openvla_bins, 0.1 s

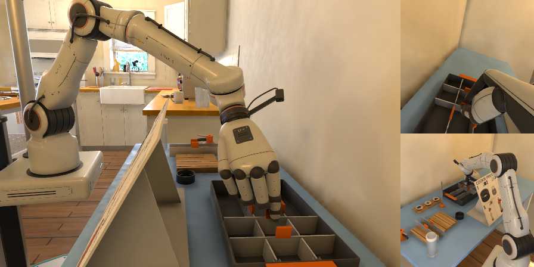R 146 155 506, 28 93 22, -5 24 -97, 0, tips 21 55 176, 23 76 178, 9 64 90, -15 60 80, -31 59 72. Camera 332, 2 -97 -24

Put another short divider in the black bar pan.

127 129 128 128 128 128 0 128 128 128 128 128 128 128 128 128 128 128 128 128 128 128
